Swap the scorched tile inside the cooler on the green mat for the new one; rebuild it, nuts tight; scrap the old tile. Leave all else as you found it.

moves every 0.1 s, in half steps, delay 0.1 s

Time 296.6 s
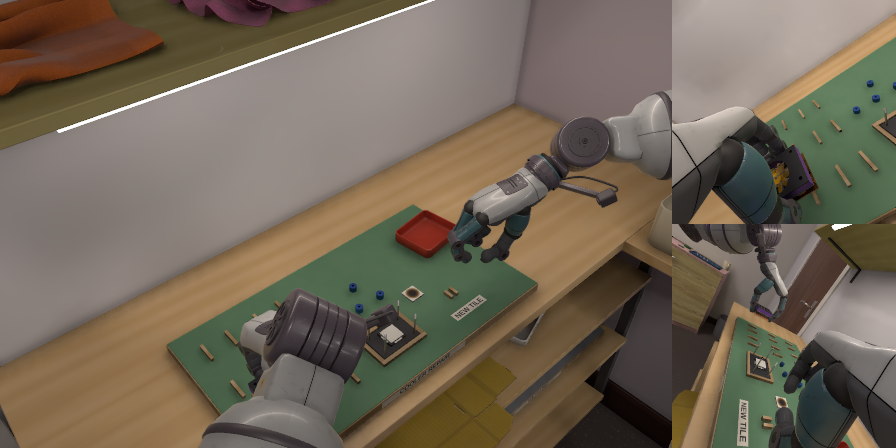C538 R553669442468594489412466468010t524536633i526580636m508554593e702607444 L478668379499600501564501423049t521477654i534408654m509407655e470636247

hold
L505500505
L512498512
L527498525
L540498539
R500500500 L552500547
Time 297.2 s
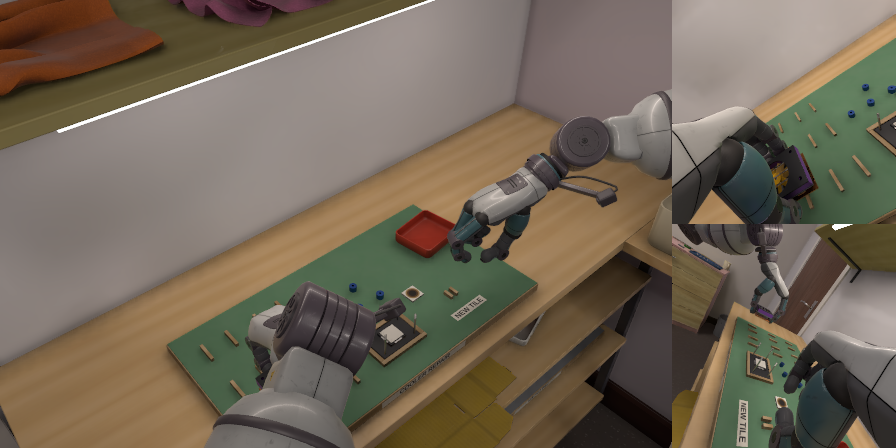C538 R553668442468594489412466468010t524536633i526580636m508554593e702607445 L482667382500600501564501423049t521477654i534408654m509407655e471639250

L555498552
L557500552
L557498554e517532576
L559500552e519528576
L557498552e521526575
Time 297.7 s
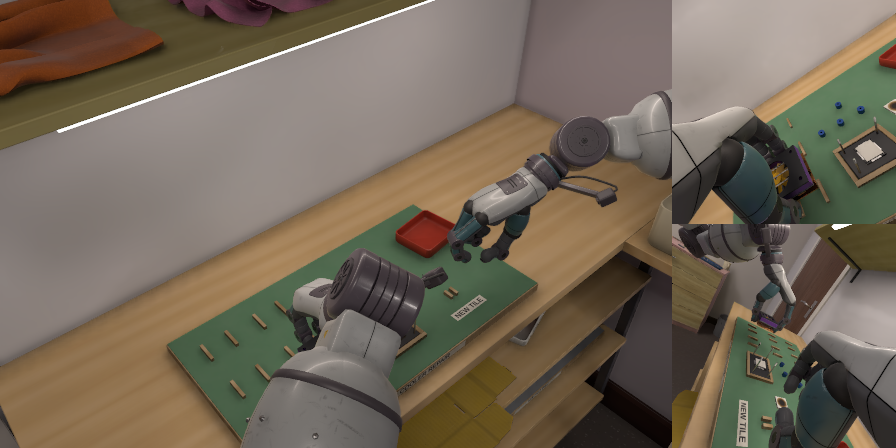C538 R553668442468594489412466468010t524536633i526580636m508554593e702607445 L495668395500600501564501423049t521477654i534408654m509407655e475648268

L557500552e525526575
L557498554e525524575
L557498552e527522574
L557500552e528520572
L550500547e527516564
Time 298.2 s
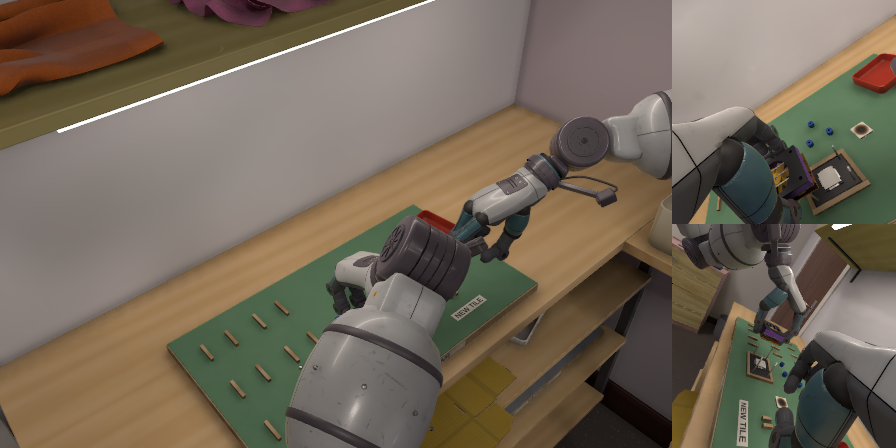C538 R553669442468594489412466468010t524536633i526580636m508554593e702607445 L509668408500600501564501423049t521477654i534408654m509407655e481655287

L543500541e524512552
L529506525e516510531
L517510515
L507514505
L502512502502500500500
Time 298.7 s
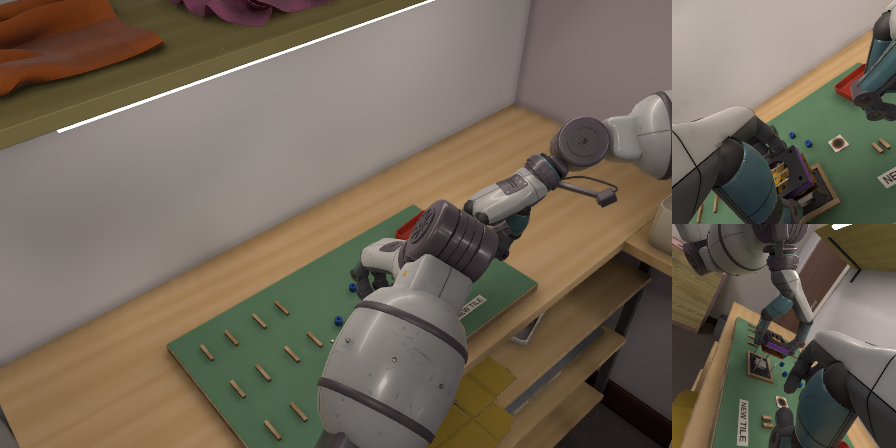C538 R553669442468594489412466468010t524536633i526580636m508554593e702607445 L518670416500600501564501423049t522477654i534408654m509407655e486658298

L498508498
hold
hold
hold
L500500502496500503500
L500500502493500505500
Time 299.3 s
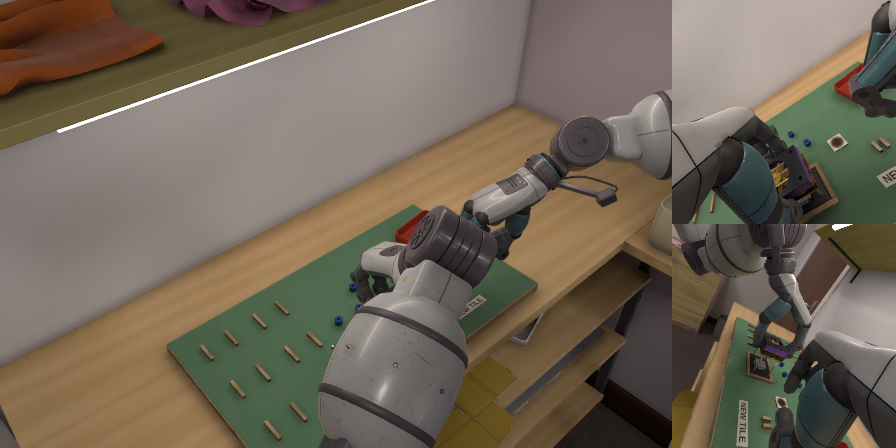C538 R553668442468594489412466468010t524536633i526580636m508554593e702607445 L517671416500600502564502423049t522477654i534408654m509407655e487658297

L501498504491498508500
L501500504491498508500
hold
L500504500
L500502500
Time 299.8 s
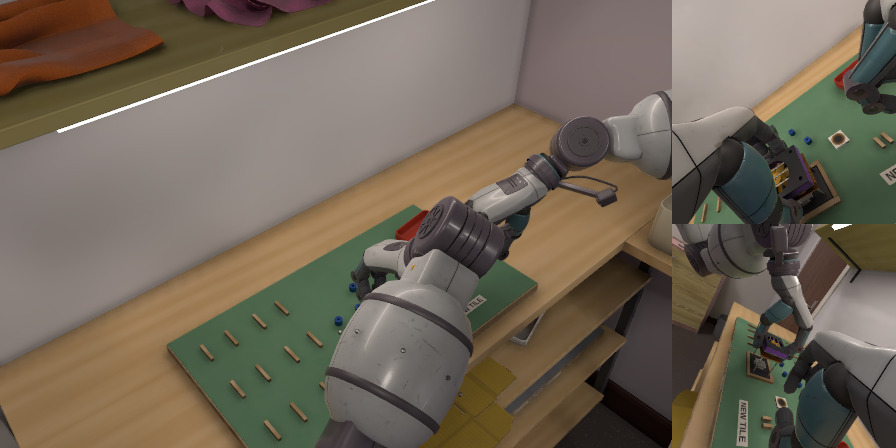C538 R553669442468594489412466468010t524536633i526580636m508554593e702607445 L517671416495600496565500424049t522477654i534408654m509407655e487657302

Li498507499m501504499
hold
hold
L500500500
L500502500
L500502498502502502500
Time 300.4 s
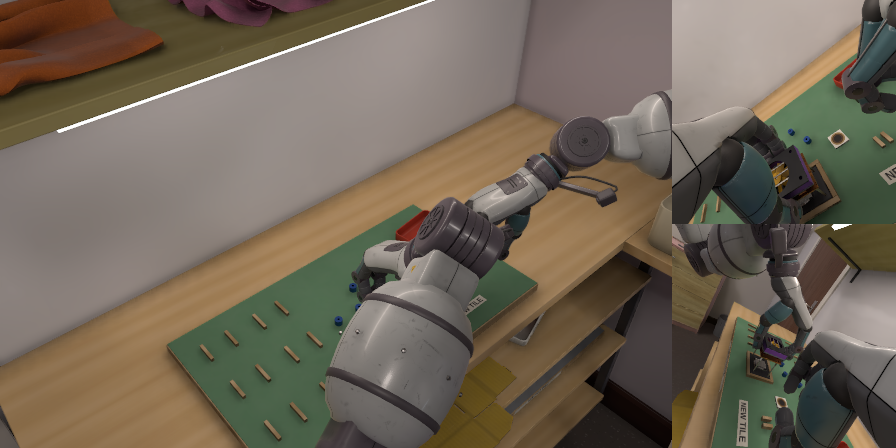C538 R553668442468594489412466468010t524536633i526580636m508554593e702607445 L517672416495600496565500424049t522477654i533408654m510407655e487657302

L500502498
L500502500500500500500
hold
hold
L500500500
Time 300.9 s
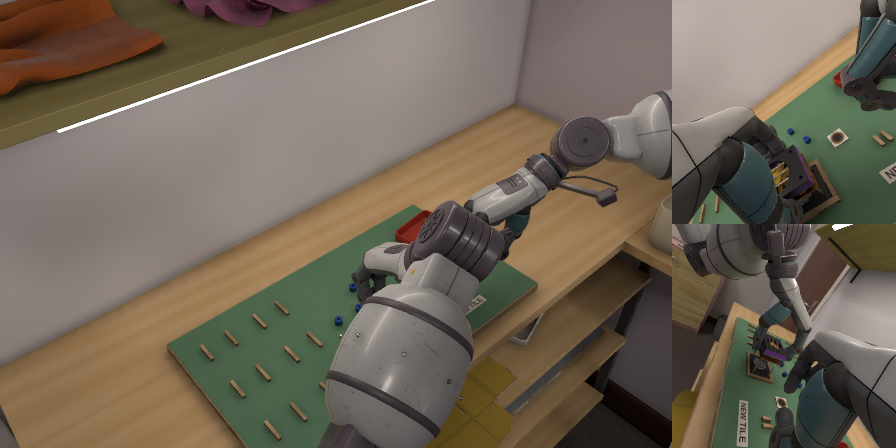C538 R553668442468594489412466468010t524536633i526580636m508554593e702607445 L517672416494600496564501423049t522477654i533408654m510407655e487658301

hold
hold
L500500500
hold
L500502500
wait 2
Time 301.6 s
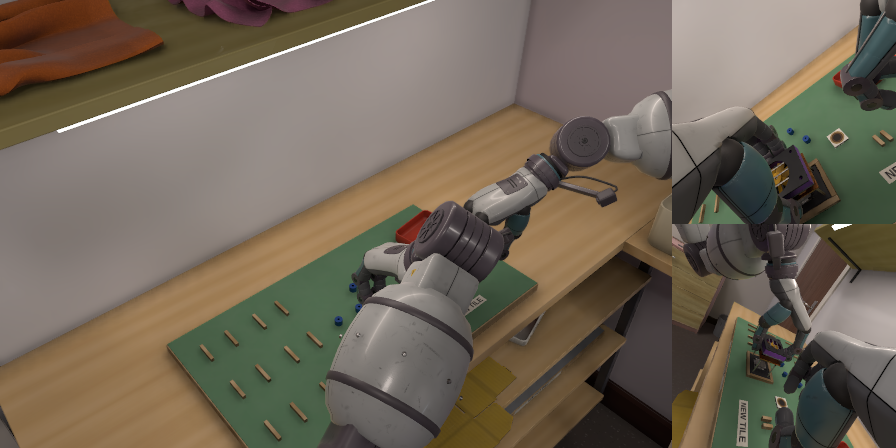C538 R553668442468594489412466468010t524536633i526580636m508554593e702607445 L517673416494600496564501423049t522477654i533408654m510407655e487658301

L500500500
hold
hold
Lt500487497i500507499
L500500500
L500504500
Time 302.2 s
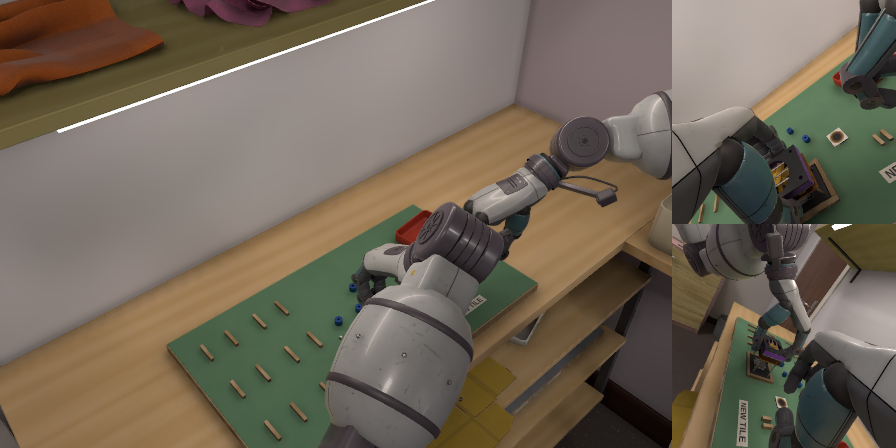C538 R553668442468594489412466468010t524536633i526580636m508554593e702607445 L517673416494600496564501423049t522476653i533408654m510407655e487658301

L500506500
L500508500
L500506500
L500506500
L500504500
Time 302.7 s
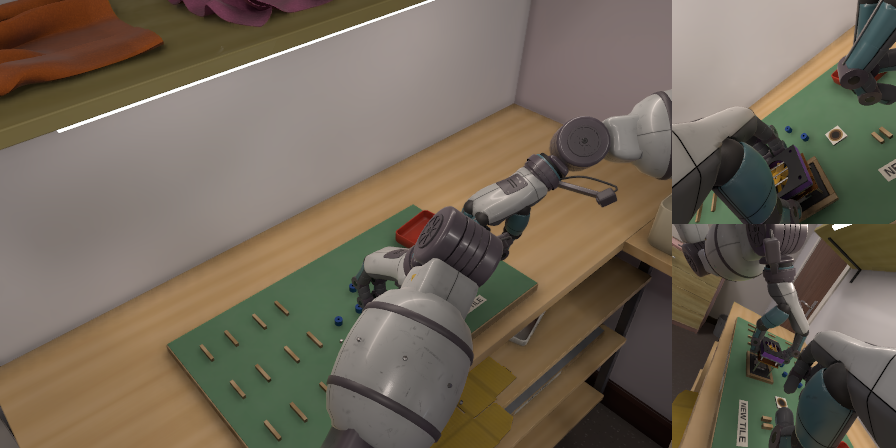C538 R553668442468594489412466468010t524536633i526580636m508554593e702607445 L517675416494600496564501423049t521476653i533408654m510407655e488658301

L500504500
hold
L500502500
L500502500
L500504500
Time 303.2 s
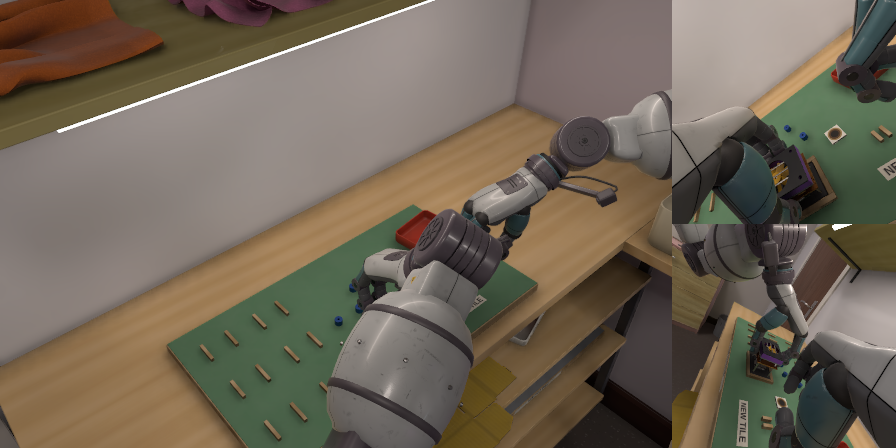C538 R553668442468594489412466468010t524536633i526580636m508554593e702607445 L517676416494600496564501423049t521476653i533408654m510407655e488659300

hold
hold
hold
L500502500t502488498m499505498
L500506500
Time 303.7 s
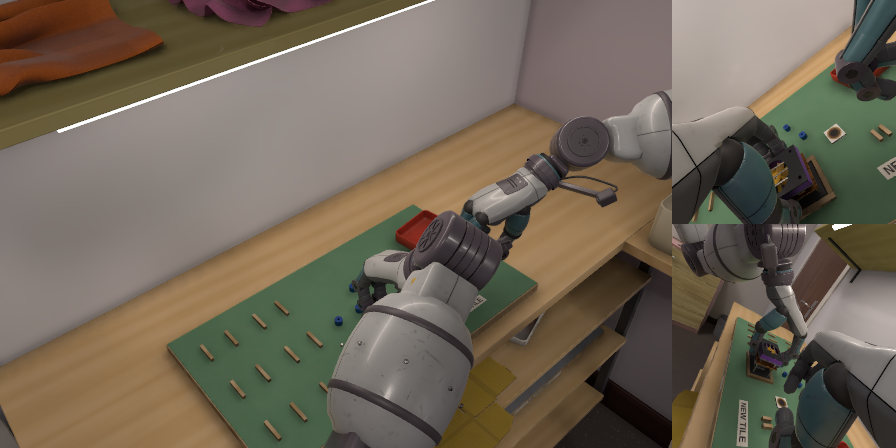C538 R553668442468594489412466468010t524536633i526580636m508554593e702607445 L517676416494600496564501423049t521476653i533408654m510407655e488659300

L500510500
L500508500
L500506500e497496494
L500506500e495496497
L500504500
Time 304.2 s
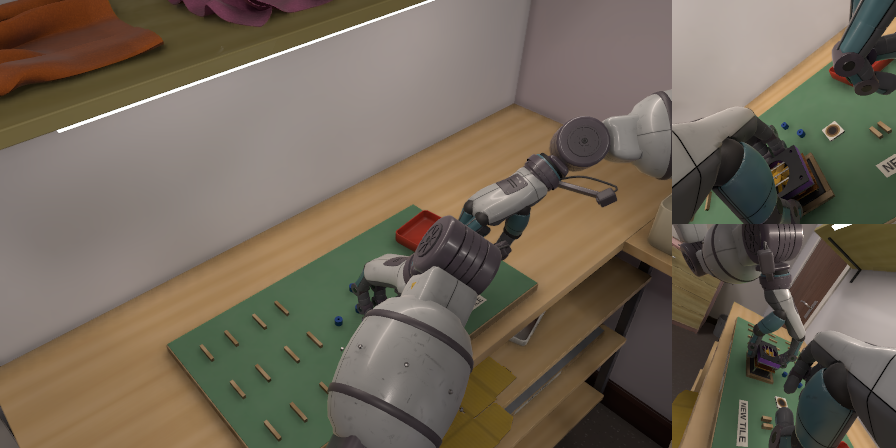C538 R553668442468594489412466468010t524536633i526580636m508554593e702607445 L517678416494600496564501423049t522477653i533408654m509407654e488659299

L502506500
L500502500
L500502500
hold
L500500500
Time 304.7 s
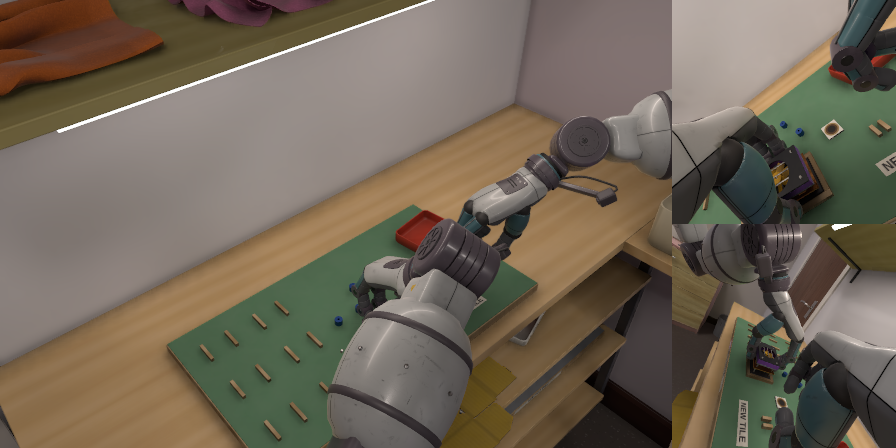C538 R553668442468594489412466468010t524536633i526580636m508554593e702607445 L517680416494600496564501423049t522477653i533408654m509407654e488659299

Lt500487498
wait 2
L500502500
L500506500
L500508500
L500506500
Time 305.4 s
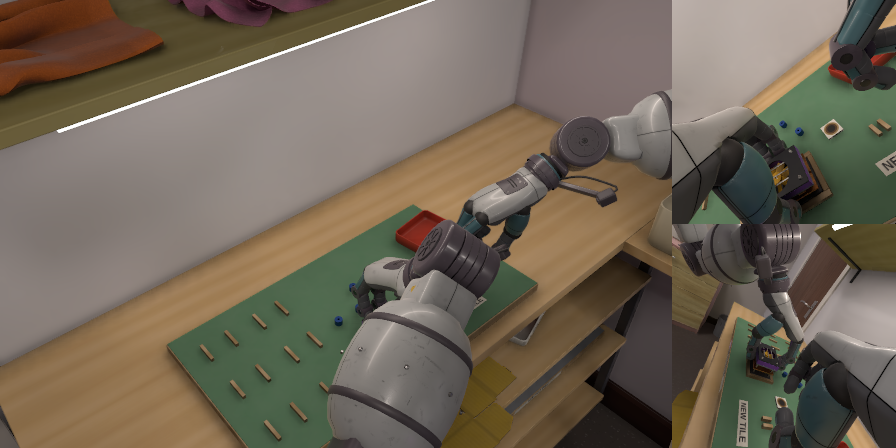C538 R553668442468594489412466468010t524536633i526580636m508554593e702607445 L517680416494600496564501423049t521477653i533408654m509407654e488659298

L500504500
L500504500
hold
hold
hold
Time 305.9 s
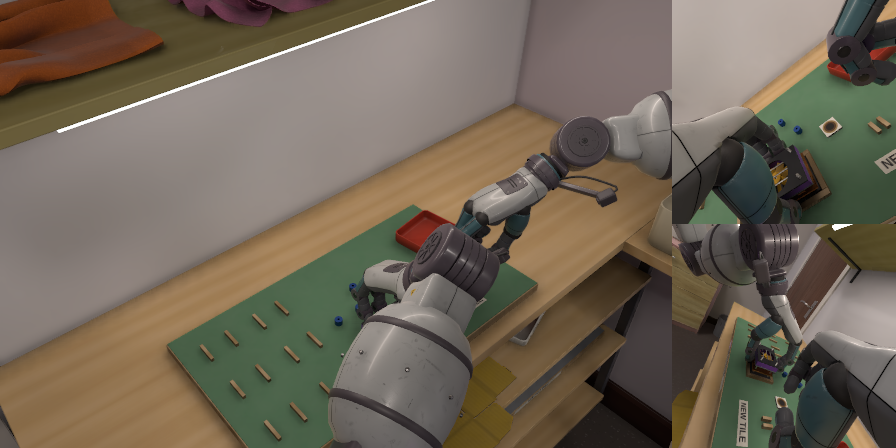C538 R553668442468594489412466468010t524536633i526580636m508554593e702607445 L517682416494600496564501423049t521477653i533408654m509407654e489660298

Lt500494500i500504500m500502500
Lt501500500i500501500m500501500
Lt500501500i500499500m500499500
hold
Lt500500499i500499500m500498500
Lt500501500i500498500
Lt500505500i500495500m500494500
Li500495500m500494500
L500502500t500503500i500497500
Lm500499500
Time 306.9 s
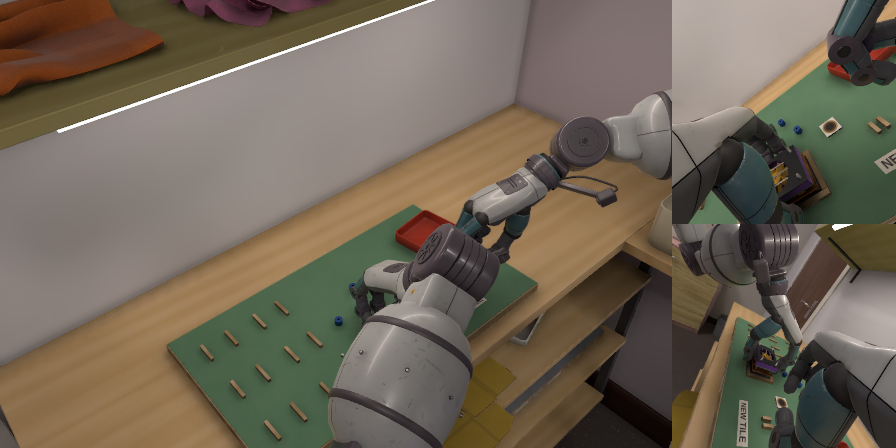C538 R553668442468594489412466468010t524536633i526580636m508554593e702607445 L517682416494600496564501423061t521483653i534402654m509400654e489660298

Lm500501500
hold
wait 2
L500468498504500497500
L501436496505500495500
L499420496507500495500e484482511
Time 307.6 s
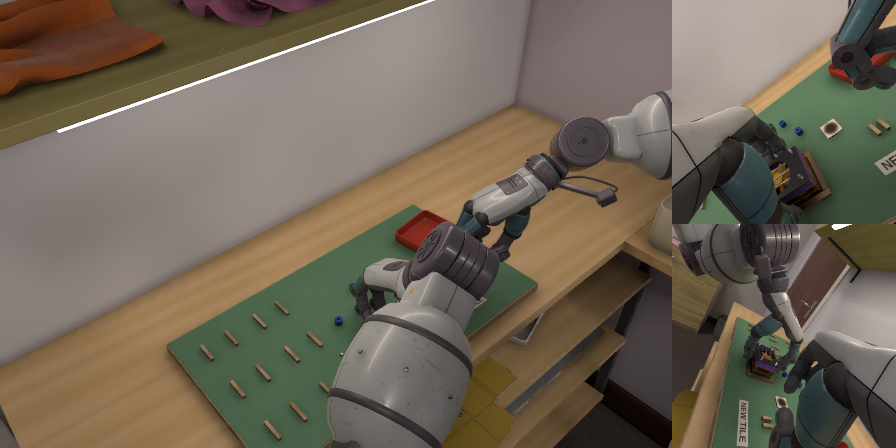C538 R553669442468594489412466468010t524536633i526580636m508554593e702607445 L517678416495600498564501423061t521483653i534402654m509401654e488660298

L499432496505502495500
L492450491507508495500
R494500499500500498500 L484468483507518497500
R468500494501502494500 L470490469510534498500
R438500488504506489500 L455500458515548501500
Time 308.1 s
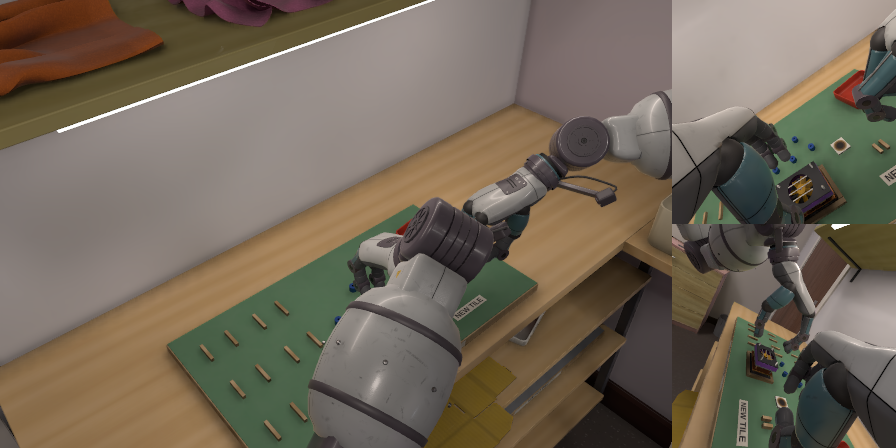C538 R552669442468594488411466468010t524536633i526580636m508554593e702607445 L516665414499600504558504418061t521483653i534402654m509401654e484656296

R411500483507508482500 L443508446516558501500
R397502481506510480500 L437510439520564500500e435420331
R390502481506510478500 L435510437520568500500
R393502482508510478500 L435510439520568498500
R405500484509510482500e382510523 L441506446520562498500
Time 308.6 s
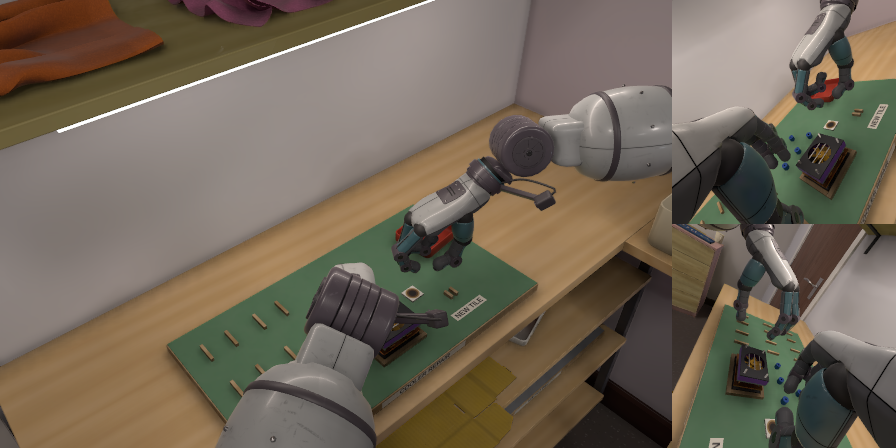C538 R530669438483598494405482474010t524536633i526580636m508554593e679612452 L502667401502598518508517402061t521483653i534402654m509401654e469640261

R420500487507508484500e399504516 L446506453518554497500
R433502489506508487500e412504509 L451508459516548499500
R443502489504506489500e423504505 L454506462514544499500
R453504491502506491500 L454508464512542500500
R458502492503504493500 L459506467512540498500e504496481
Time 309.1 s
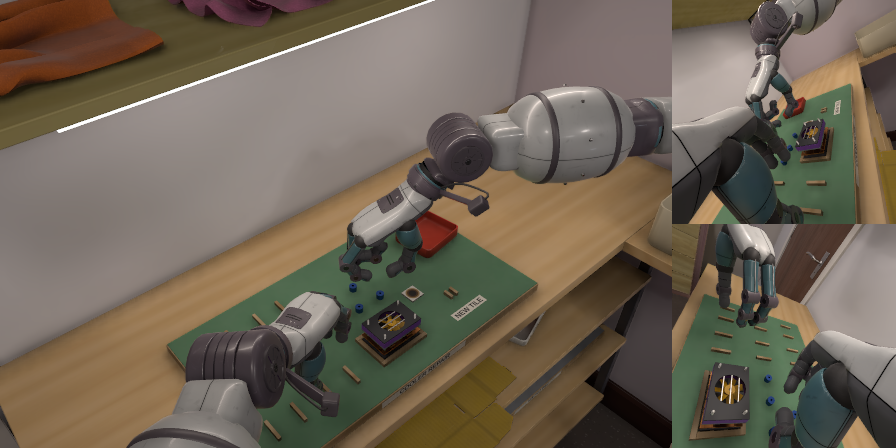C538 R512670434495600499402495480010t524536633i526580636m508554593e654614456 L491668390511595528466530411061t521483653i534402654m509401654e462619241

R464506495503504493500 L471504479508528498500e508512490
R470514494503502493500 Le507514497
R481526498 L498500498500502500500
R491542498
R502560500
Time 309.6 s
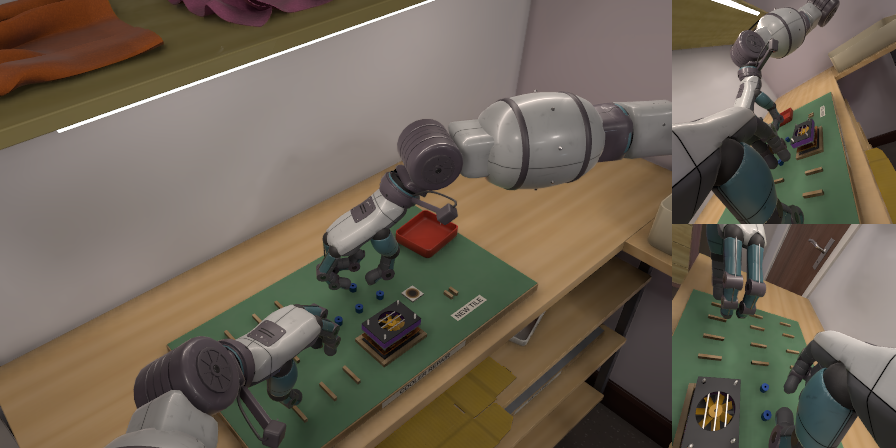C538 R504674433500600500402500482010t524536633i526580636m508554593e643615455 L486668386516594530452534419061t521483653i534402654m509401654e463619239

R502562500
R500546500
hold
hold
hold
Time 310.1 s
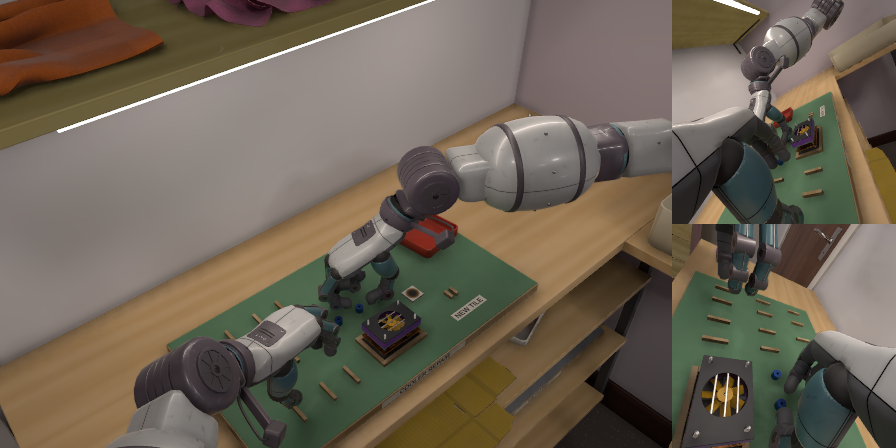C538 R505684433500600501402500482010t524536633i526580636m508554593e642620453 L486668386516594530453534419061t521483653i534402654m509401654e463619239

hold
R500510500
R502520500500502500500
R502524500
R502516500
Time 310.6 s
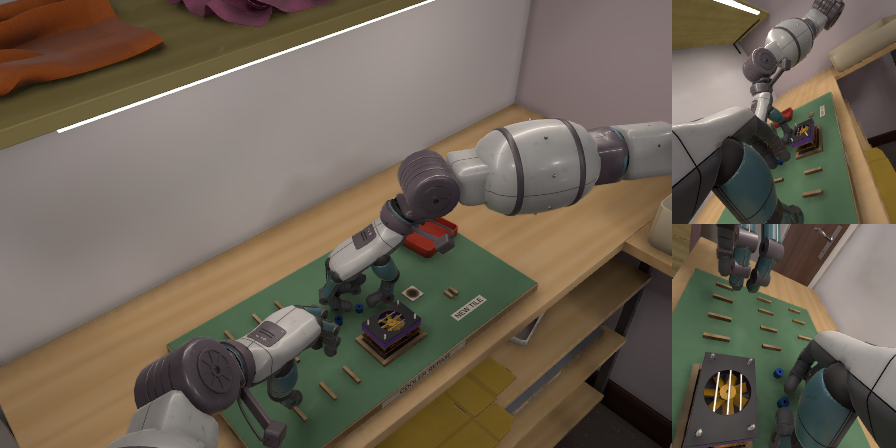C538 R505686433500600501402500483010t524536633i526580636m508554593e643621453 L486668386516594530453534419061t521483653i534402654m509401654e463619239

R500508500
hold
R500502500
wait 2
Rt500503500i500496500
Rt500504500i501495500
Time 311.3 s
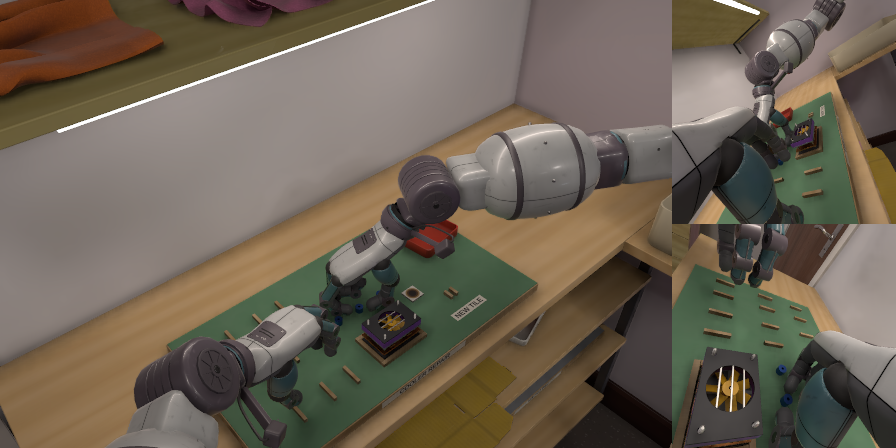C538 R505688433500600501401500483010t524536633i526580636m508554593e643622452 L486668386516594530453534419061t521483653i534402654m509401654e463619239

Rt500504500i501495500
Rt500503500i501495500
Ri500495500
Rt500502500i500495500
Rt500499500i500498500
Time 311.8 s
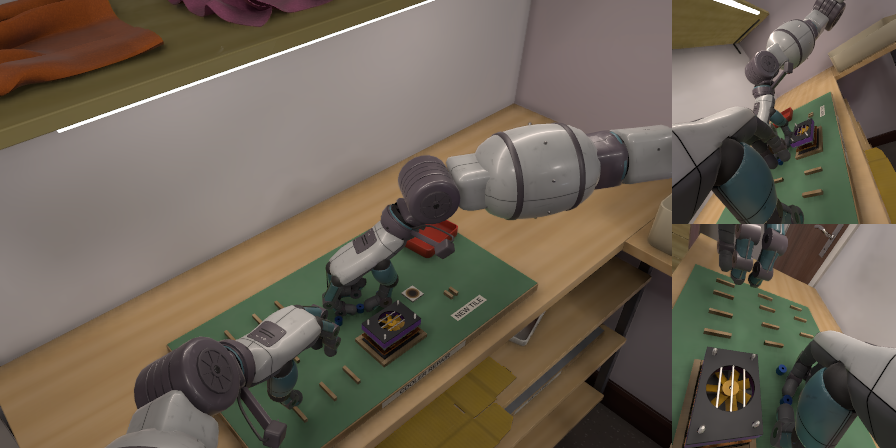C538 R505688433500600501401500483002t524541633i527572636m508554593e643622452 L486668386516594530453534419061t521483653i534402654m509401654e463619239

Rt500500499i500499499m500500499
Rt500503499i501497498m500500496
Rt500504499
Rt500505499i501496499m500500496
Rm500500496
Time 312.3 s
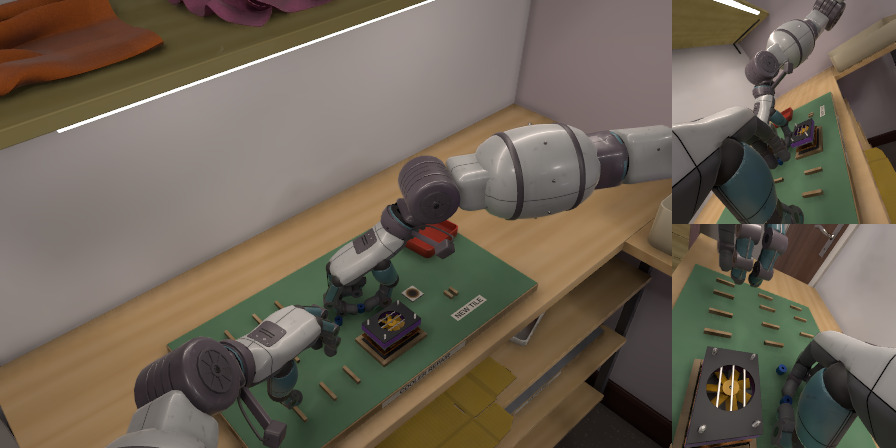C538 R505688433500600501401500483001t524542633i527571635m508554589e643622452 L486668386516594530453534419061t521483653i534402654m509401654e463619239

Rm500500496
Ri500496498m500500496
Rm500500496
R500494500m500500496
R500468500
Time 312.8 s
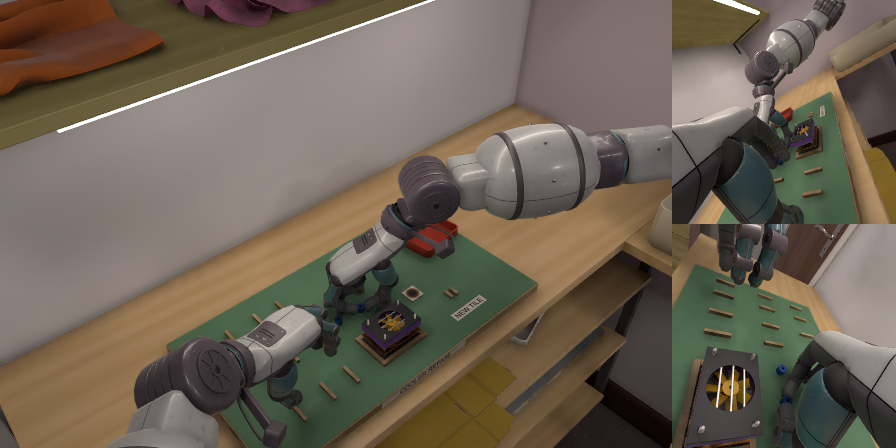C538 R505688433500600501401500483000t524542633i527571635m509554583e643622452 L486668386516594530453534419061t521483653i534402654m509401654e463619239

R500438500m500501497e501468516
R500424500
R500432498
R504454487
R508472476
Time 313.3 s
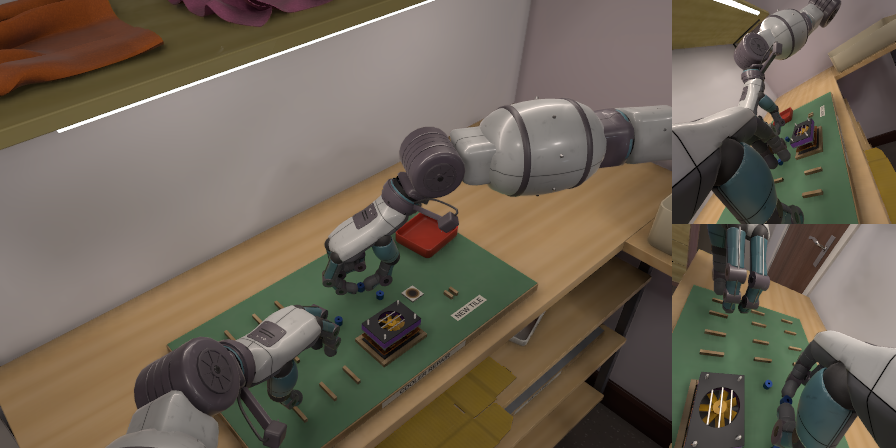C538 R505674433499600501401500483001t524542633i527571635m509555579e643616455 L486668386516594530453534419061t521483653i534402654m509401654e463619239

R518490456500500502500
R525496438499500504500
R529500421499500504500
R531500417499500504500
R527500428499500504500e519512494
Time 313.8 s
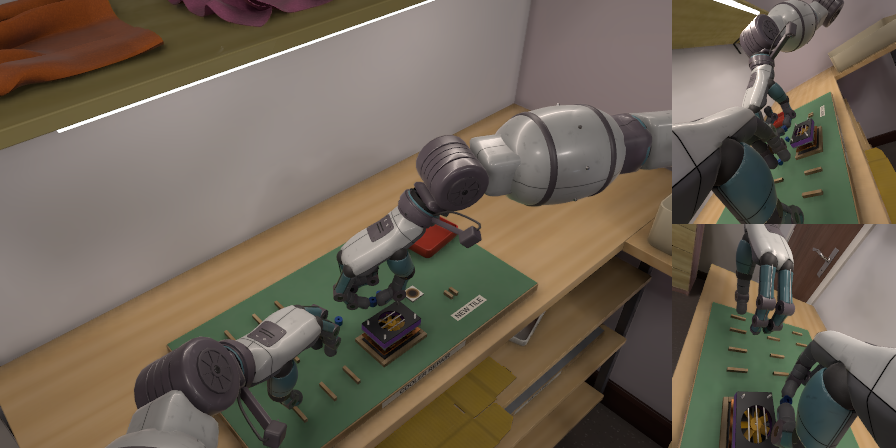C538 R510671419497600501401497483001t524542633i527571635m509555579e647618455 L486668386516594530453534419061t521483653i534402654m509401654e463619239

R520506447499500504500
R510510469
R505520483 L500502502
hold
R500506500
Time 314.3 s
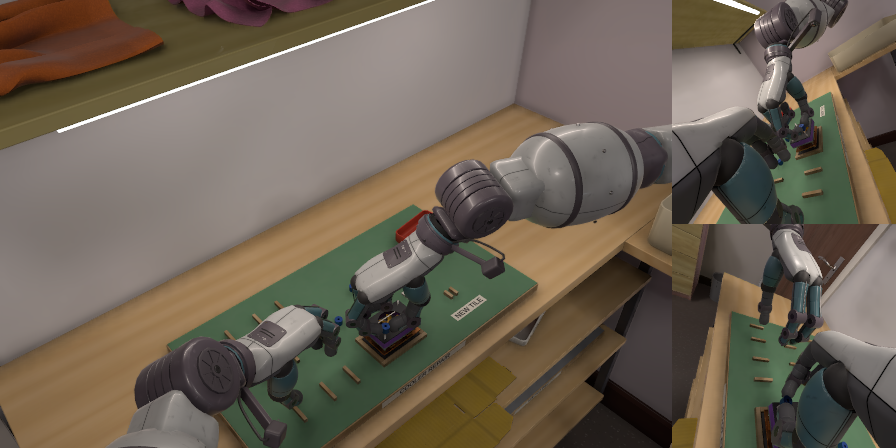C538 R514674409494600500402495483001t524542633i527571635m509555579e650621453 L486668386516594530453534419061t521483653i534402654m509401654e463619239

hold
hold
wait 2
R500502502
R500504502
hold
